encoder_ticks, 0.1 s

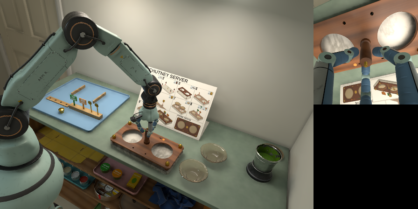R joints 37 34 101 5 41 -83, 401 -308 119, 0 1 -100, 74 67 0, 30, tips 0 -23 147, 20 11 147, -20 12 146. Torso joints 308. Base. Camera -315 -695 831, 74 36 -56, 48 -87 7
2470,2436,3194,2108,2518,1106,30,0,-23,147,20,11,147,-20,12,146,308,0,0,2048

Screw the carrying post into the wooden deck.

2469,2436,3193,2104,2519,774,30,0,-23,147,20,11,147,-19,12,146,308,0,0,2048
